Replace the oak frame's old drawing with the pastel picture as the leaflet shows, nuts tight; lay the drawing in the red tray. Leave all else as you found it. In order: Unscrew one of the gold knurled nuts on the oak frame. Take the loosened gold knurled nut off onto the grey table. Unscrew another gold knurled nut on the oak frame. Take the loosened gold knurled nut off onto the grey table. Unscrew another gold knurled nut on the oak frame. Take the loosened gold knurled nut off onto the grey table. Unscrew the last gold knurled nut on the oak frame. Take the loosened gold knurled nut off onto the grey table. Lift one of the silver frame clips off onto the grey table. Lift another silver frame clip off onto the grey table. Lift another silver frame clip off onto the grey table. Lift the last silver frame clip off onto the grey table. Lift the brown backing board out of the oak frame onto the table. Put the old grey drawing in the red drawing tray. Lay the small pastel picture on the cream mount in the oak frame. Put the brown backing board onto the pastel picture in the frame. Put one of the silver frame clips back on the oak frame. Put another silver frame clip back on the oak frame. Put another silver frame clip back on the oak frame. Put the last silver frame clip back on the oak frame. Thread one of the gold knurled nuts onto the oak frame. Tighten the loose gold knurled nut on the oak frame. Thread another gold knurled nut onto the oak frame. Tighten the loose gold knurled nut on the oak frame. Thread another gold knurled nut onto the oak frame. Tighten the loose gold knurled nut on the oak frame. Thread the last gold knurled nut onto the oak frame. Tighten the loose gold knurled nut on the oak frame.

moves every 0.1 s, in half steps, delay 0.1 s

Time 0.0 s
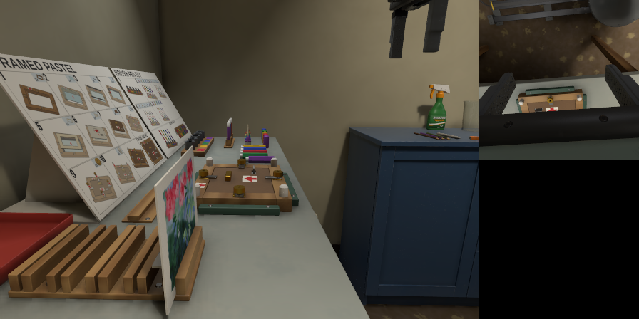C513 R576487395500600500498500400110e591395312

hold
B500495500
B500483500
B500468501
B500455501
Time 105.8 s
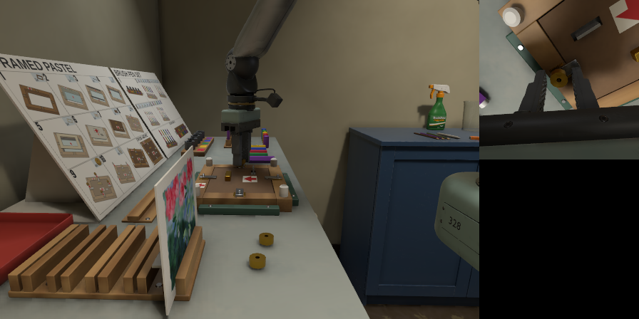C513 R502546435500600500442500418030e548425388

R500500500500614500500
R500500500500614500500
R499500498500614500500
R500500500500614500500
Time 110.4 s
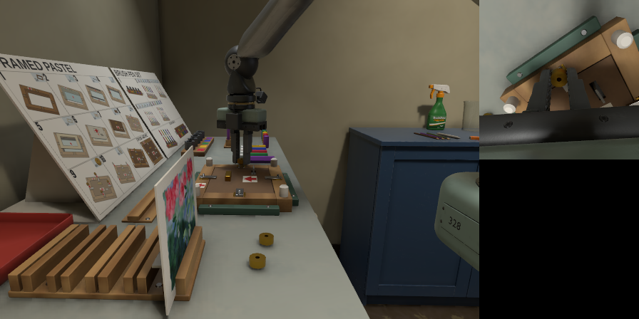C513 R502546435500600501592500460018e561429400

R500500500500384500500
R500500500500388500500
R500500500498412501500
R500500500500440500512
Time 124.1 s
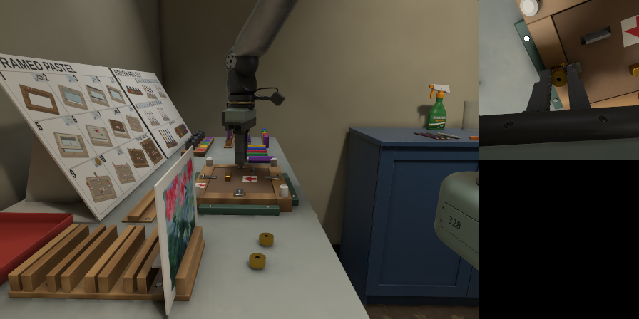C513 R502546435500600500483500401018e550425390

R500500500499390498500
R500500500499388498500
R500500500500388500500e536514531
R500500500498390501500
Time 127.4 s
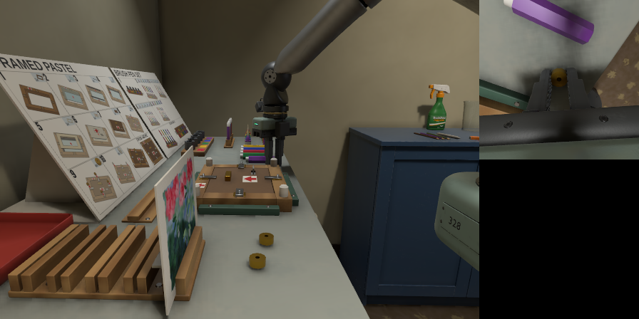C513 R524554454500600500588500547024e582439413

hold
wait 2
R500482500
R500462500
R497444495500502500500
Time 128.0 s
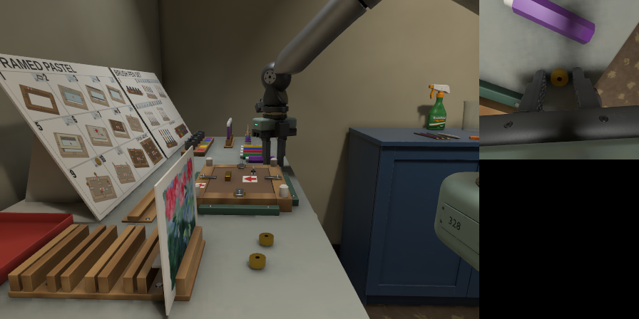C513 R524553454500600500588500547032e582439412

R491438487500508500494
R475452470500518500500
R456474451500528500500
R440492432500538500500
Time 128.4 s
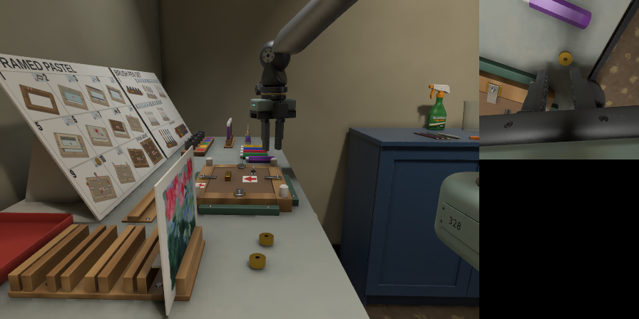C513 R521541451500600500591500541026e582431407

R431498421500546500500
R436500425499544498500
R446500436499536498500
R465506459500524500500
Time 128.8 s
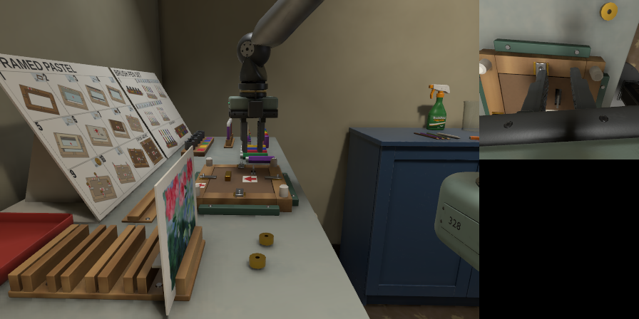C513 R507540435500600500599500510026e570426400

R483512480500512500500e487506500
R495510494
hold
hold
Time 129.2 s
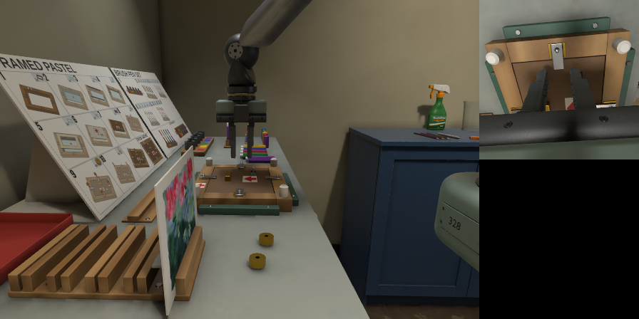C513 R502541429500600500600500498026e566426399

R500518500
R499534498
R497532499
R500520500
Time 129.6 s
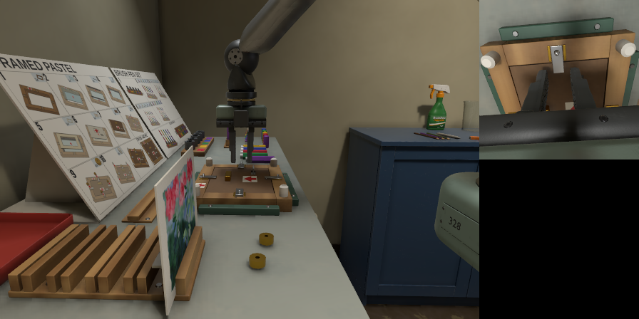C513 R502545429500600500600500498026e565428400

hold
hold
R500500500501502502474
hold
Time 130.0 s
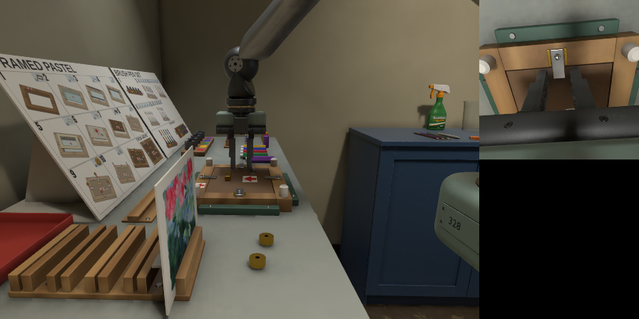C513 R502548429500600500600500498026e564429401

R500500500500500500500
hold
hold
hold
R501490502
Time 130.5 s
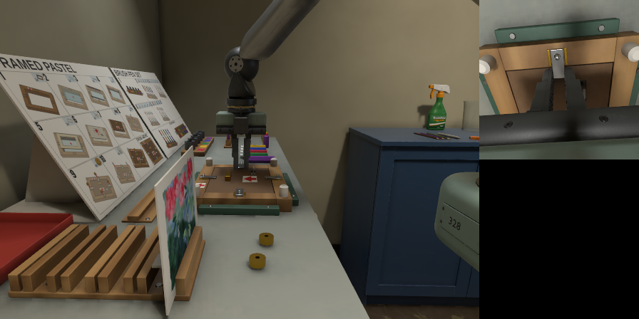C513 R502548429500600500600500498013e564429401

R501480502
R501468502
R502462508
R508470528
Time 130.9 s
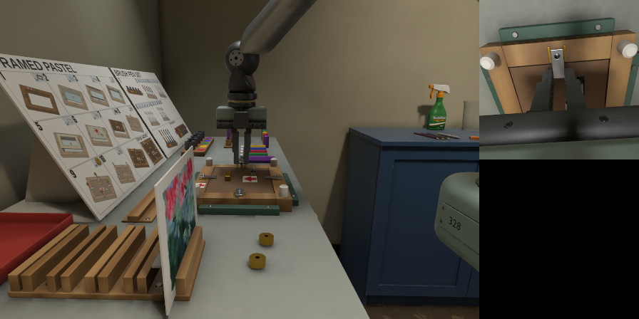C513 R502544429500600500600500498013e565427399

R513486552
R521498579
R523506592
R521524575
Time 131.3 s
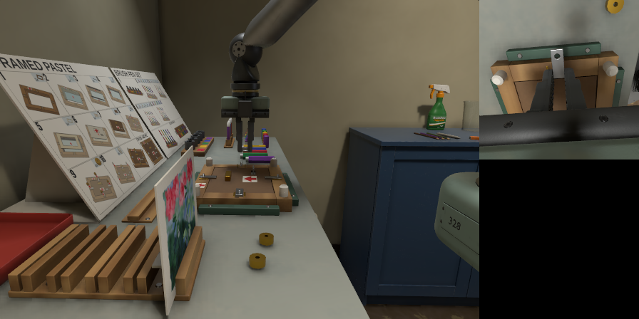C513 R505539440500600500600500498013e569429402

R512544545
R504556521
R501558506
R500542500
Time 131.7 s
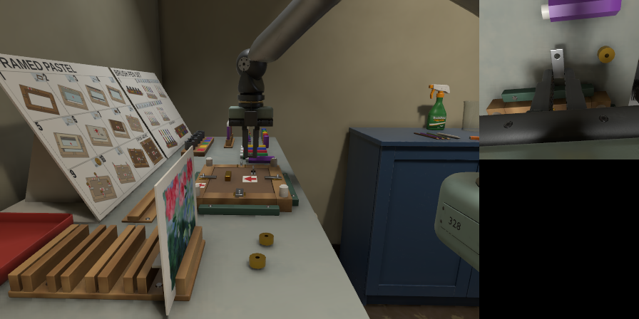C513 R508548452500600500600500498013e569437409

R499522498500500500513
hold
hold
hold
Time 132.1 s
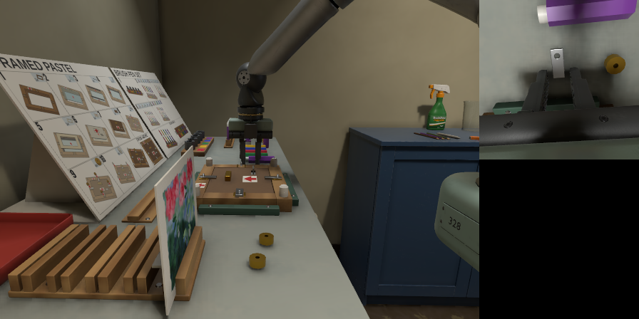C513 R508554452500600500600500498026e567441410

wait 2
R500480500
R500458500500502500500
R502440495500508500500
R502434483500516500500
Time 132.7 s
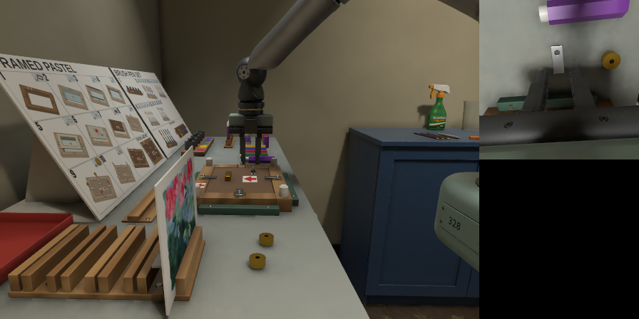C513 R508550452500600500600500497026e568438409

R506454461500540500500
R509480439500566500500
R512494415500588500500e487446446
R516498401500604500500
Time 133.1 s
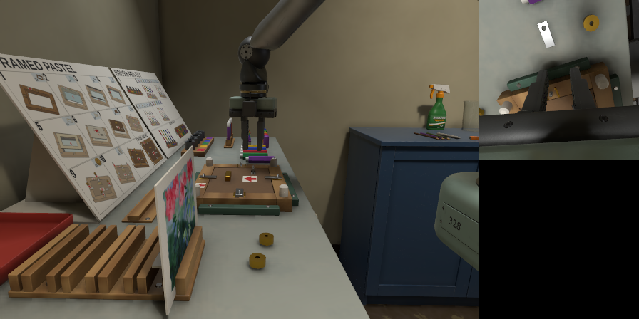C513 R510540443500600500594500467026e568427401

R518500396499610498500
R516500397497608499500
R515498408500596500500
R515500425500580500500
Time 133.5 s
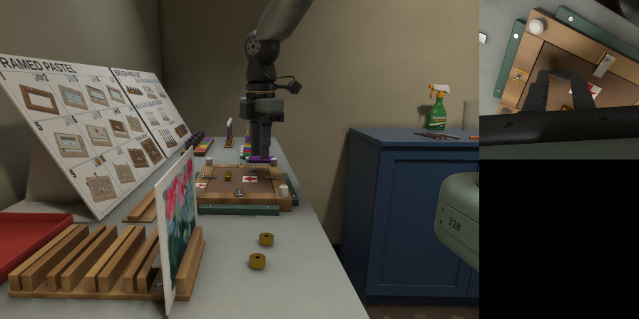C513 R513540421500600500541500409026e564415385

R506506452497552499500
R504512478497526499500
R503510492500510500500
hold
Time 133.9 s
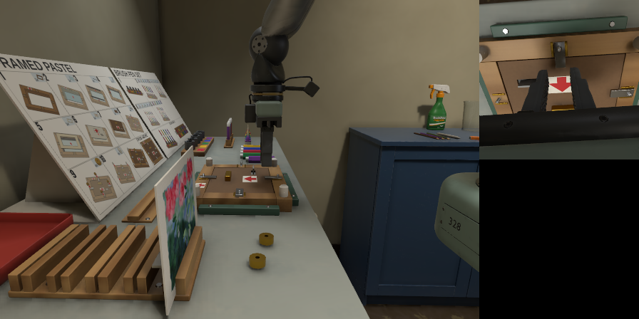C513 R515541409500600500499500400026e560411377

hold
hold
hold
R500518500
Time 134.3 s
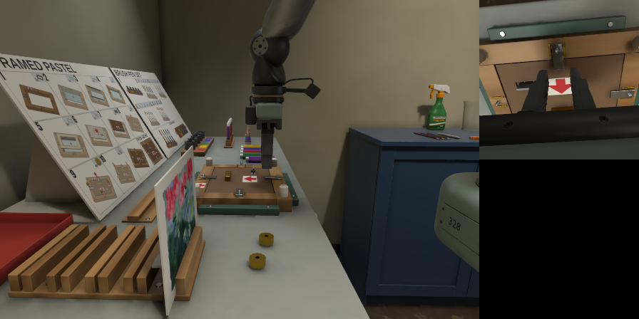C513 R515541409500600500498500400026e560411377

R500536500
R500532500
R500520500
R500510500
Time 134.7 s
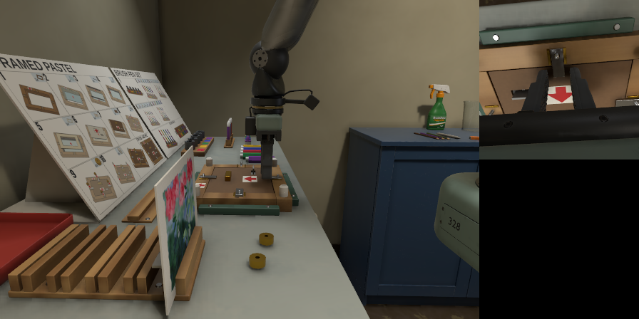C513 R515547409500600500498500400026e557413379

hold
hold
R500500500500500500474
hold
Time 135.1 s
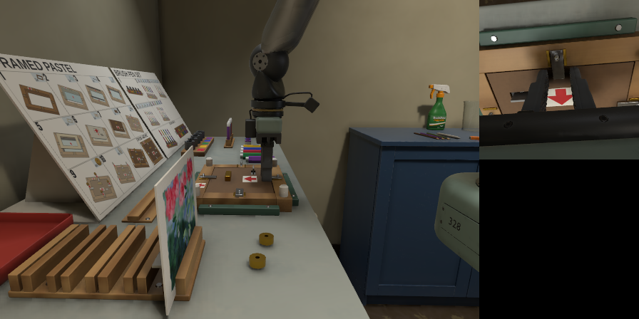C513 R515548409500600500498500400025e557414380

hold
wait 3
R500490500
R500478500
R501466497
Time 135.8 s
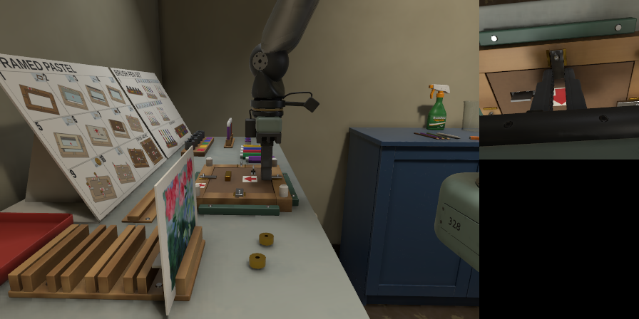C513 R515547409500600500498500400013e557414379

R501460488
R499472460
R500488428
R500496401
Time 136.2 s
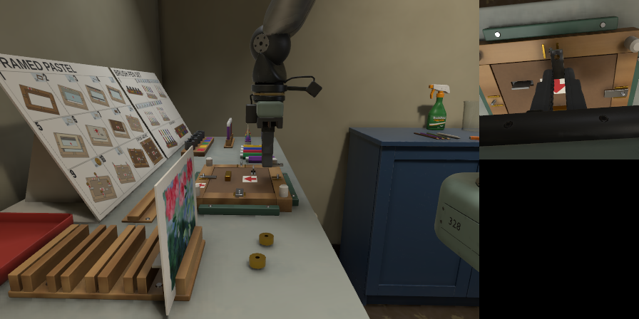C513 R515540405500600500498500400013e560409374

R500498383
R499500377
R501504382
R502518409
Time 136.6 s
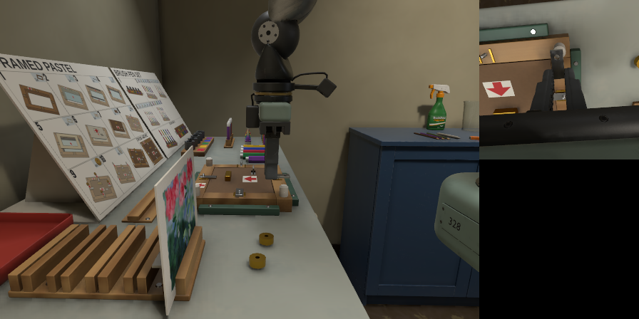C513 R515540380500600501498501400013e559404361

R502536438
R499556469
R499564489
R500548500
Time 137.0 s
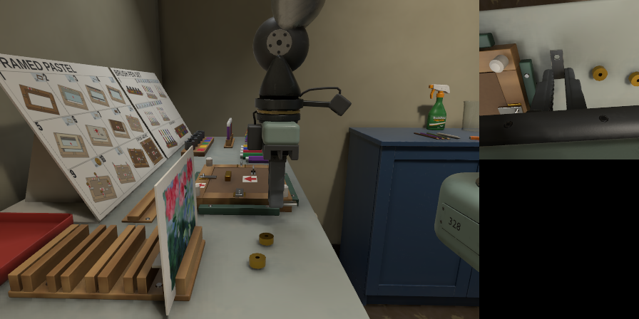C513 R515547365500600500498500400013e551406357

R501524502500500500513
R500508500
hold
hold
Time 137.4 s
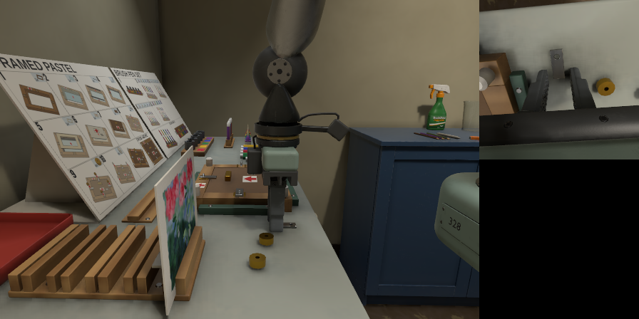C513 R515554365500600500498500400026e545410359

hold
hold
R500480500
R500460500500502500500
R499442503500508500500
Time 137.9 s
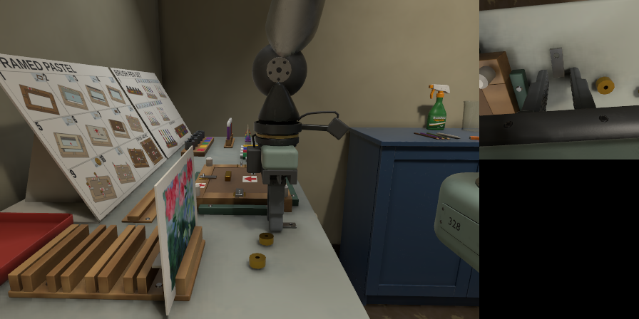C513 R515552365500600500498500400026e546409358

R496436509500518500500
R487454523500540500500
R478478536499566498500e505498504
R470494547499588498500
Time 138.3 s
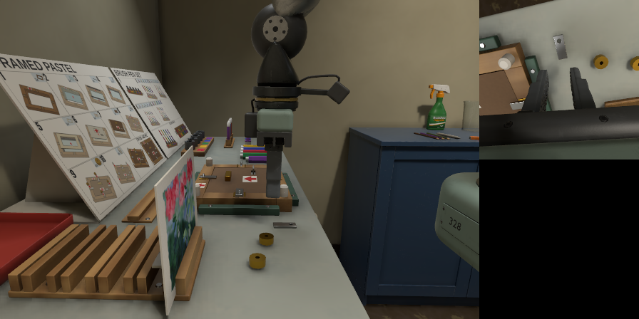C513 R514540368500600501481500402026e557403354

R470500554500600500500
R467502558501606502500
R467500558500606500500
R471500552500596500500
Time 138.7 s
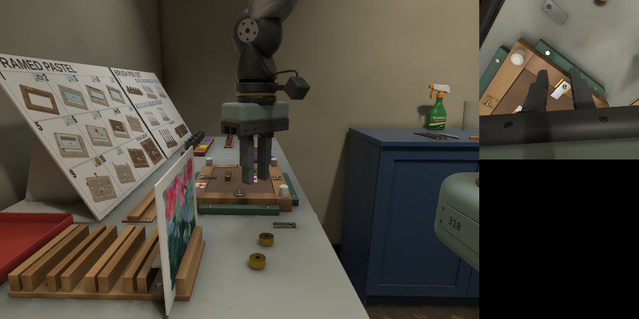C513 R507540379500600500419500441026e551406356

R475502543500582500500
R484506529500554500500
R492512515503526501500
R497508506503510501500
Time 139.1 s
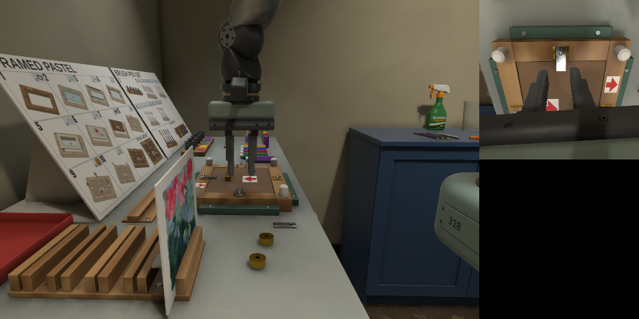C513 R502540389500600499400500498026e545409357

hold
R500500500
hold
R500504500
R502518499
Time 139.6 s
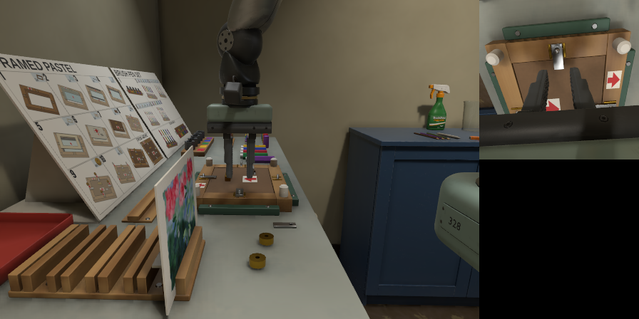C513 R501541390500600500400500502026e544410357

R502532499
R500530500
R500520500
R500510500
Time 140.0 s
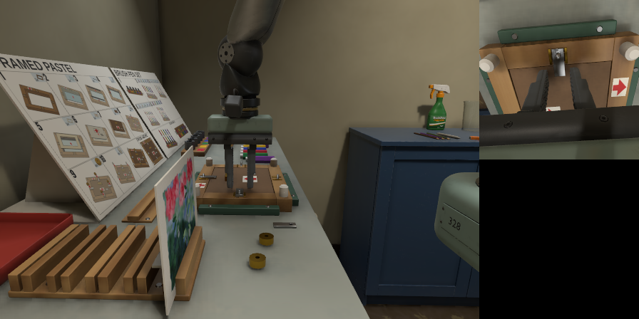C513 R502547389500600500400500502026e541412359

hold
hold
R500500500500500500474
hold
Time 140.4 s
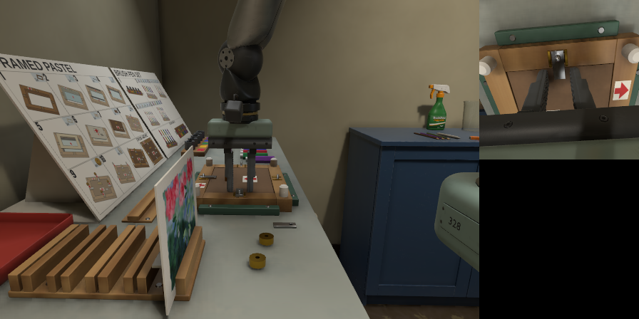C513 R502548389500600500400500502026e540413359

hold
hold
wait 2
R500490500
R500480500
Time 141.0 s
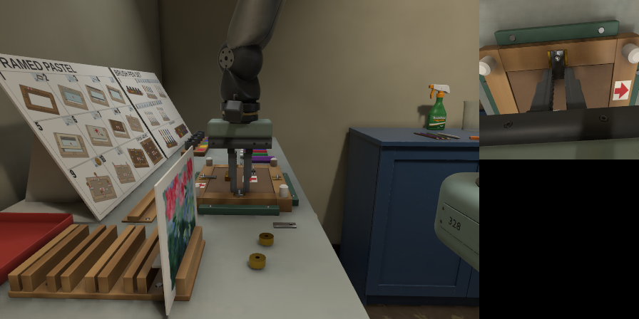C513 R502548389500600500400500502013e540413359

R499470498
R499464494
R502470474
R504484453
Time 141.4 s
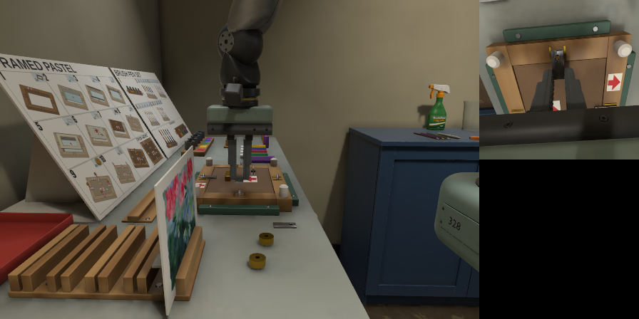C513 R502541388500600500400500502013e544410356

R505496427
R505504414
R504526430
R502546461
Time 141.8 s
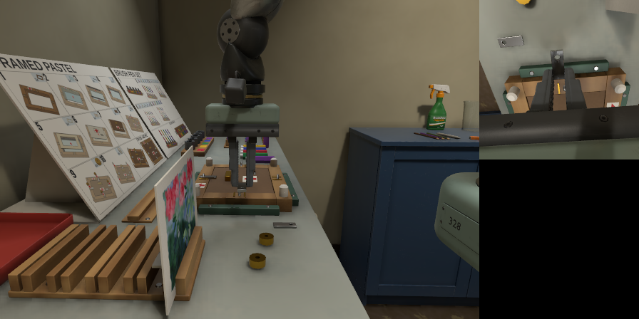C513 R503541372500600501400500502013e546406348

R500558482
R501554493
R502538499
R501520502498500501513
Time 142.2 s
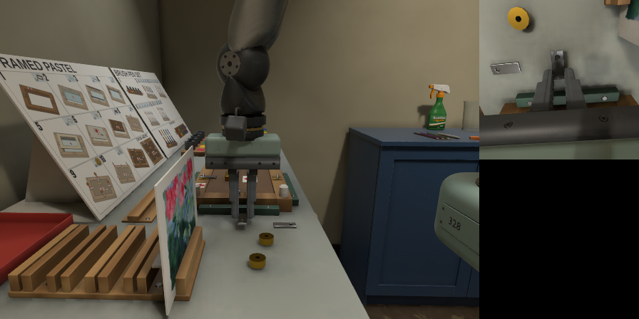C513 R503553368500600500400500502013e538412349

R500508500
hold
hold
hold
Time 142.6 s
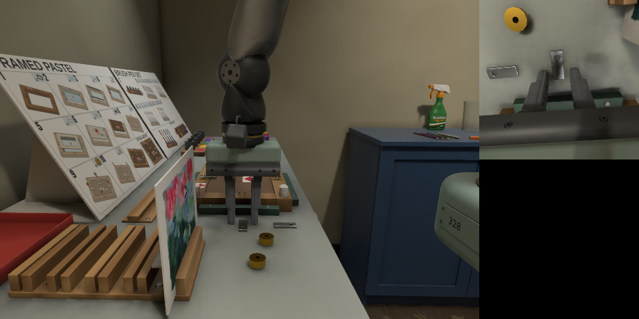C513 R503554368500600500400500502026e536413351

hold
R500478500
R499456503500502500500
R499440507500508500500
R495436516500518500500e544470486
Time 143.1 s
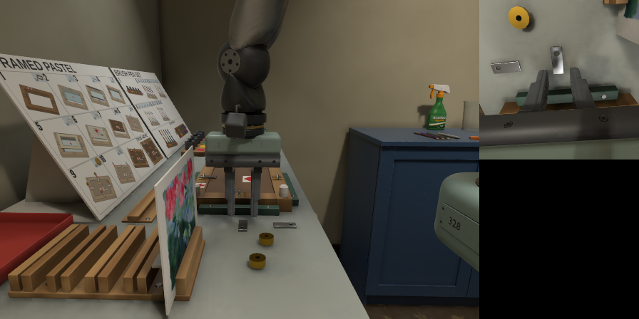C513 R503549369500600500400500503026e540410349

R487456536500540500500e521486496
R480482560501564497500e489508506
R470496581499588498500
R466498595500604500500
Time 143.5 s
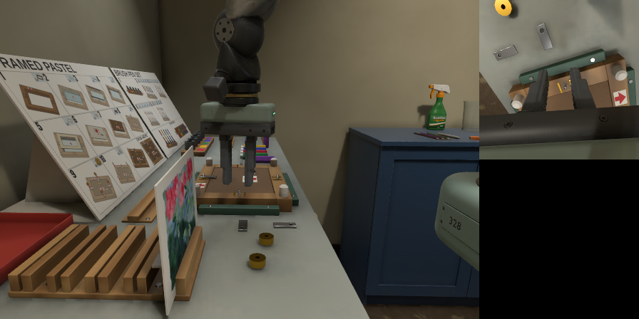C513 R500540377500600500405500533026e544408348

R464500600500610500500
R463502598502608499500
R469502588502596499500
R476502571503578501500
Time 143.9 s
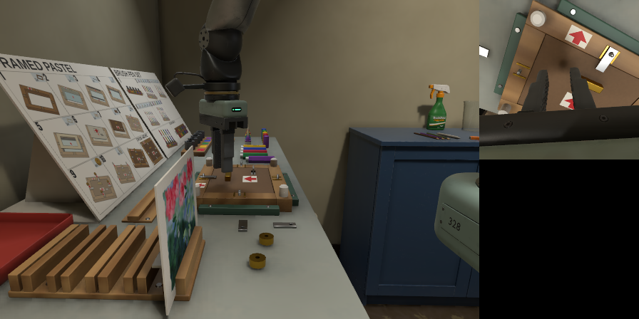C513 R492540398501600499460501592026e533416351

R486506546501550502500
R491510523501526502500
R496508509
R499504503500502500500
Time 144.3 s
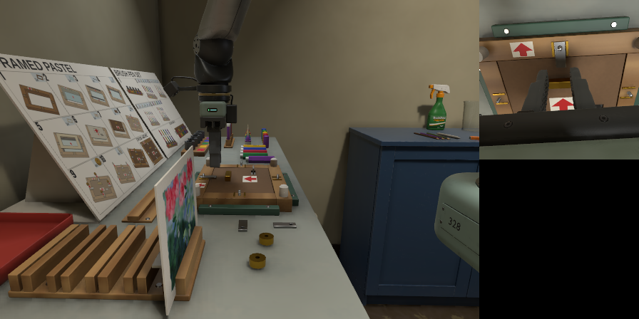C513 R489541409500600499501501600026e527422354

hold
hold
R499516498
R499532498
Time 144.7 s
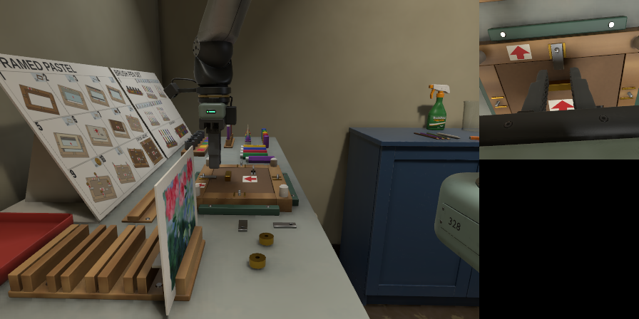C513 R488541410500600499502501600026e527423354

R499532498
R502520499
R502510499
hold
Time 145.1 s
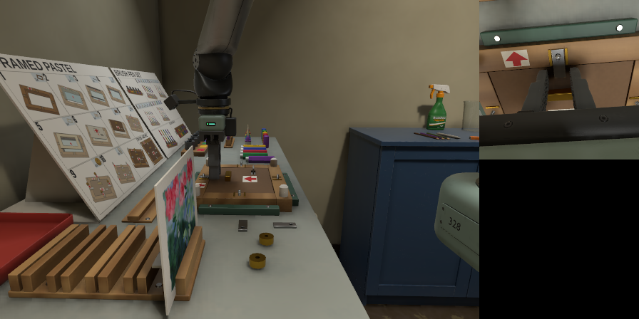C513 R488547409500600499502501600026e524425356

hold
R498500501502500499474
hold
R500500500
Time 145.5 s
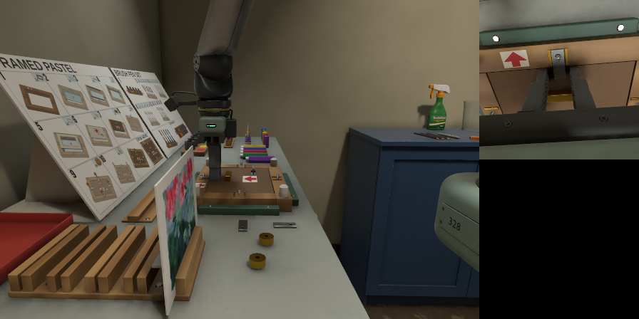C513 R488548409500600500502500600014e524426356

hold
hold
hold
R500490500
R500478500
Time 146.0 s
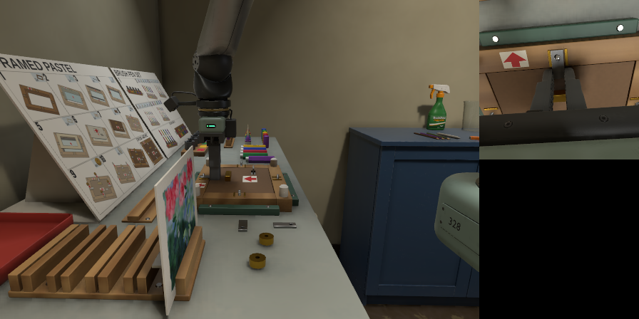C513 R488548409501600500502500600013e524426356

R498468501
R492464502
R469472510
R445486520
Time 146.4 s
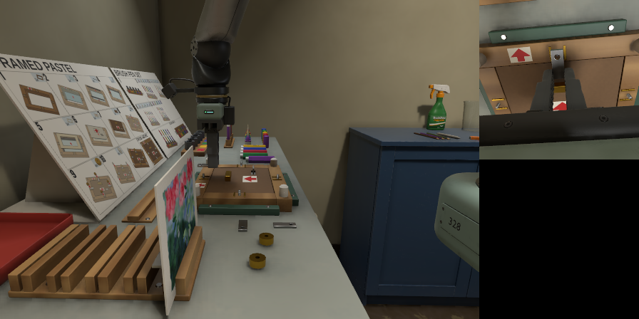C513 R487541410500600500502500600013e526423354

R419498527
R408504530
R425524526
R454544515
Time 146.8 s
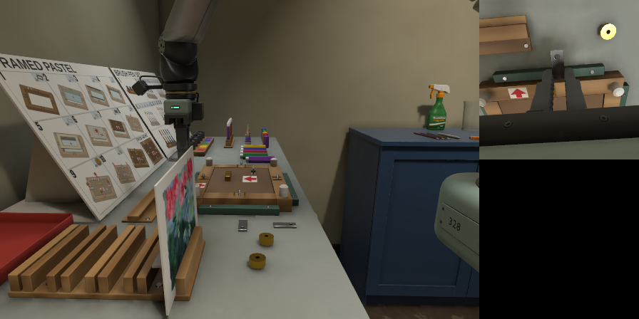C513 R469541416501600500502500600013e519432356

R479556507
R493560504e488530520
R500544500e495518516
R500522500501502502513e497508506
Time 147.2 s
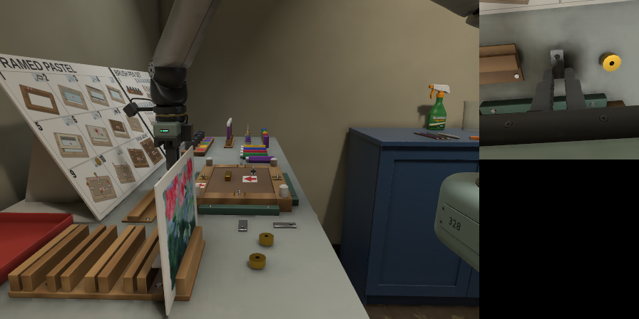C513 R465553417501600500502500600013e513442360

Re498502501
R500502500500500500500
hold
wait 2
R501482502
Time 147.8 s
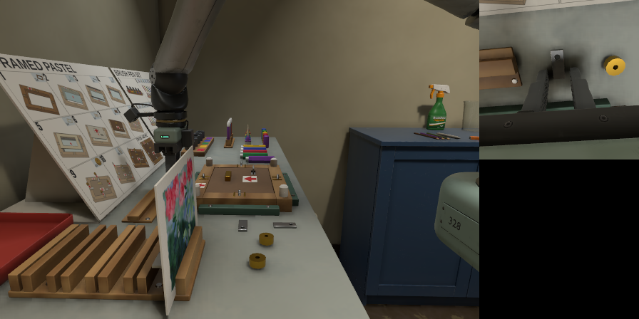C513 R465554417500600500503500600026e513443361

R503462501
R504442498500494500500
R509436495500484500503
R524450494500466500500
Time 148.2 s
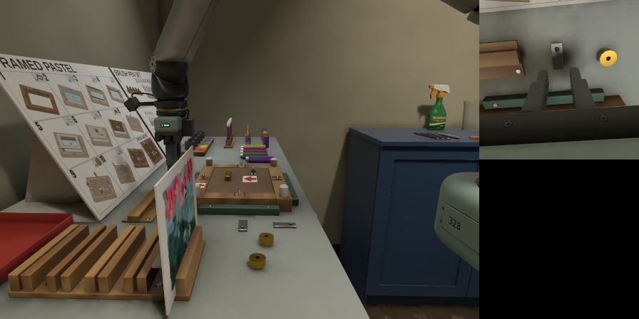C513 R465547417500600500501500600026e515439360

R538474491500444500500
R552492487499420498500
R564498484499404498500
R569498482498398501500
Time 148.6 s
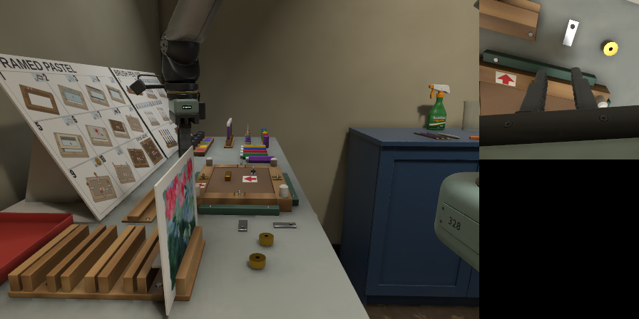C513 R473540415500600500459500591029e523429360

R569498482498398501500
R566500484500402500500
R560500485499410498500
R544500488499434498500
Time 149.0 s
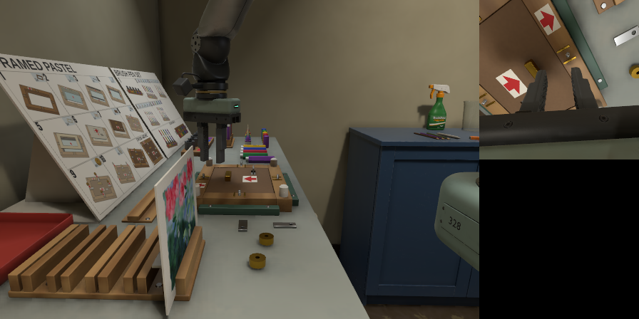C513 R488540411499600500407499537029e535419364

R528500492500460500500
R512500496500482500500
R504500498
R500500500499500498500
